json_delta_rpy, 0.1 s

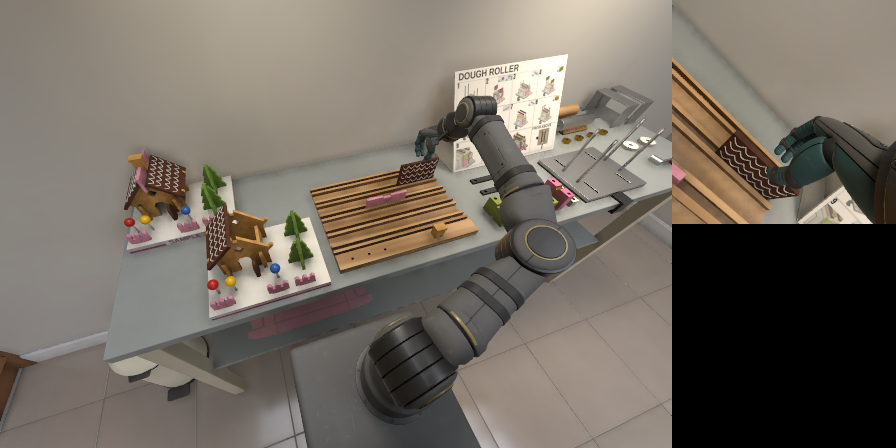R 537 -300 978, 0 1 -100, 100 0 0, 16, tips 12 25 105, 18 54 105, 3 53 105. Base. Head -18 52. Camera 11 134 1469, 59 -19 -79, -31 -95 0

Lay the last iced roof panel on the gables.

{}
